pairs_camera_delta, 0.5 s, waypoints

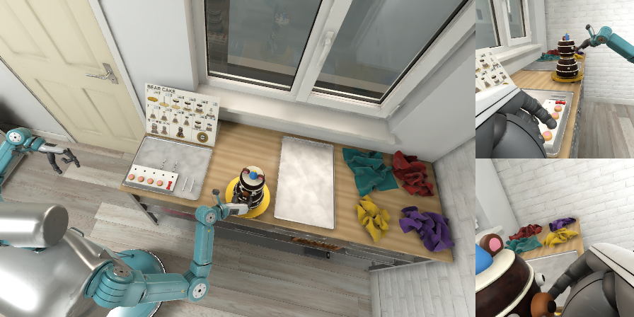R 35 171 1110, 30 -41 86, 91 38 -14, 15, tips 15 25 125, 15 65 126, 7 43 67. L -767 43 1114, 29 87 40, -93 35 -11, 44, tips 15 -6 124, 15 -87 126, 6 -44 75. Base. Camera 1263, 7 -49 -87

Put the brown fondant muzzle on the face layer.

R: position x=+1 y=-2 z=+2 grip=-14 thumb thumb_x=+1 thumb_y=+4 thumb_z=-1 index index_x=+0 index_y=-4 index_z=-1 middle middle_x=+0 middle_y=+0 middle_z=+0 | L: position x=+0 y=+0 z=+0 grip=+1 thumb thumb_x=+0 thumb_y=+0 thumb_z=+0 index index_x=+0 index_y=+0 index_z=-1 middle middle_x=+0 middle_y=+0 middle_z=+0 | base forward=+0 left=+0 turn_left=+0.0
